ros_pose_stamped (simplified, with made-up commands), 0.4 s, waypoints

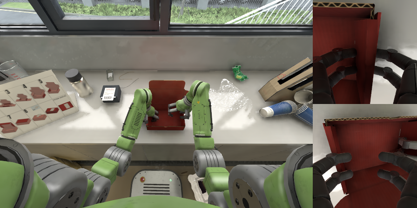R 470 -113 81, 0 32 -95, 1 95 32, 44, tips 18 -29 130, 18 31 130, -18 31 131, -18 -31 131. L 470 55 14, 0 -8 -100, -2 100 -8, 25, tips 18 20 130, 18 -21 130, -18 -21 131, -18 21 130. Base. Head 1 56. Camera 100 1 749, 56 1 -83, 2 -100 0
right_pose: {position: {x: 0.4705, y: -0.1134, z: 0.0813}, orientation: {x: 0.007, y: 0.987, z: 0.160, w: 0.001}}
right_gripper: {position: 0.0443}
right_thumb: {thumb_x: 0.0184, thumb_y: -0.0294, thumb_z: 0.1302}
right_index: {index_x: 0.0184, index_y: 0.0308, index_z: 0.1301}
right_middle: {middle_x: -0.0184, middle_y: 0.0311, middle_z: 0.1306}
right_ring: {ring_x: -0.0184, ring_y: -0.0309, ring_z: 0.1307}
left_pose: {position: {x: 0.4700, y: 0.0545, z: 0.0143}, orientation: {x: -0.008, y: 0.999, z: -0.040, w: 0.002}}
left_gripper: {position: 0.0252}
left_thumb: {thumb_x: 0.0183, thumb_y: 0.0203, thumb_z: 0.1304}
left_index: {index_x: 0.0184, index_y: -0.0209, index_z: 0.1302}
left_middle: {middle_x: -0.0184, middle_y: -0.0211, middle_z: 0.1309}
left_ring: {ring_x: -0.0184, ring_y: 0.0205, ring_z: 0.1305}
base: {forward: 0.0000, left: 0.0000, turn_left: 0.000}
head: {pan: 0.017, tilt: 0.979}

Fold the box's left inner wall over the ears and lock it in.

right_pose: {position: {x: 0.4696, y: -0.1128, z: 0.0722}, orientation: {x: 0.004, y: 0.985, z: 0.173, w: 0.001}}
right_gripper: {position: 0.0467}
right_thumb: {thumb_x: 0.0182, thumb_y: -0.0321, thumb_z: 0.1322}
right_index: {index_x: 0.0184, index_y: 0.0311, index_z: 0.1302}
right_middle: {middle_x: -0.0184, middle_y: 0.0313, middle_z: 0.1307}
right_ring: {ring_x: -0.0184, ring_y: -0.0308, ring_z: 0.1308}
left_pose: {position: {x: 0.4709, y: 0.0597, z: 0.0046}, orientation: {x: -0.007, y: 1.000, z: -0.004, w: 0.002}}
left_gripper: {position: 0.0141}
left_thumb: {thumb_x: 0.0188, thumb_y: 0.0129, thumb_z: 0.1272}
left_index: {index_x: 0.0184, index_y: -0.0107, index_z: 0.1253}
left_middle: {middle_x: -0.0184, middle_y: -0.0098, middle_z: 0.1252}
left_ring: {ring_x: -0.0184, ring_y: 0.0090, ring_z: 0.1257}
